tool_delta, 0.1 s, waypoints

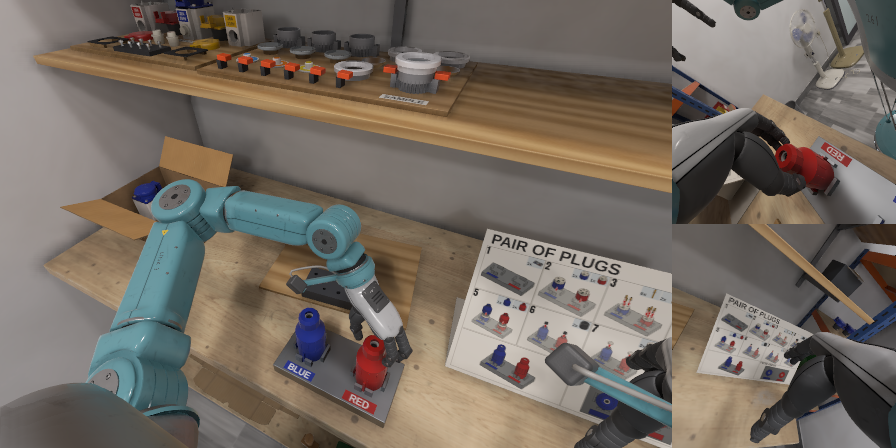R 266 326 121, 1 99 14, 80 -10 60, 96, tips 15 -12 123, 21 106 124, 4 106 125. L 65 524 291, 0 100 1, -75 -1 67, 49, tips 15 -15 125, 21 -78 126, 4 -78 125. Base. Camera 668, 0 65 76, 100 0 0

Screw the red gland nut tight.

R500501500499500500500 L501499500500502431499t500500500i500499500m500500500 B500500500
